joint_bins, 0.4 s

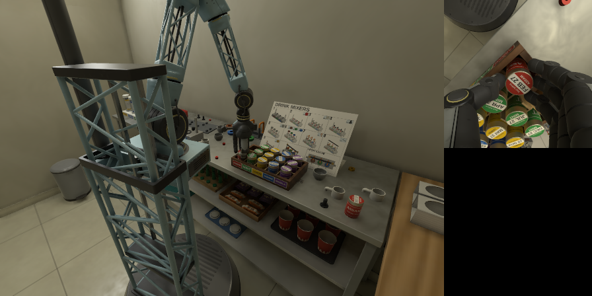R joints 6 18 -27 146 40 19 -100, 393 -170 882, 7 4 -100, 85 51 8, 41, tips 0 -31 176, 30 24 177, 0 33 179, -30 23 177. Torso joints 478. Base. Camera -435 -510 1367, 78 43 -46, 47 -88 -3

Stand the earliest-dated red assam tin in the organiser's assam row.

128 128 128 128 128 128 128 74 128 123 129 128 130 128 128 137 130 128 129 128 128 128 128 128
